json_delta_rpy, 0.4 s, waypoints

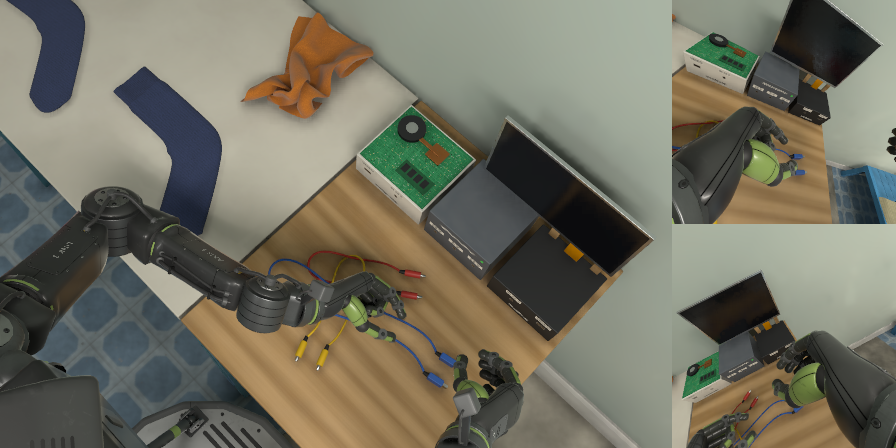R 494 -215 236, 38 67 -63, 78 -61 -17, 17, tips 16 33 123, 21 63 124, 4 66 124, -12 68 122, -28 70 109. L 478 -89 135, 17 -85 -50, -91 -33 24, 15, tips 15 -26 124, 15 -68 125, 6 -43 74, -10 -40 66, -21 -39 59. Base. Camera 215 -218 1294, 26 25 -93, 70 -71 0

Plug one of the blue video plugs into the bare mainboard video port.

{"right": {"position": {"x": -0.3, "y": 0.6, "z": 0.1}, "grip": 0.27, "thumb": {"thumb_x": -1.2, "thumb_y": -6.4, "thumb_z": 1.8}, "index": {"index_x": 0.0, "index_y": 4.6, "index_z": 1.1}, "middle": {"middle_x": 0.0, "middle_y": 1.8, "middle_z": 1.4}, "ring": {"ring_x": 0.0, "ring_y": 0.1, "ring_z": 0.0}, "little": {"little_x": 0.1, "little_y": 0.5, "little_z": 0.0}}, "left": {"position": {"x": 1.0, "y": -3.3, "z": -5.2}, "rotation": {"roll": 0.7, "pitch": 1.2, "yaw": 1.1}, "grip": 0.17, "thumb": {"thumb_x": -0.2, "thumb_y": 0.5, "thumb_z": 0.1}, "index": {"index_x": -0.5, "index_y": -0.5, "index_z": 0.0}, "middle": {"middle_x": -0.4, "middle_y": -0.1, "middle_z": -0.8}, "ring": {"ring_x": -0.1, "ring_y": -0.2, "ring_z": 0.2}, "little": {"little_x": 0.3, "little_y": 0.1, "little_z": 0.1}}}
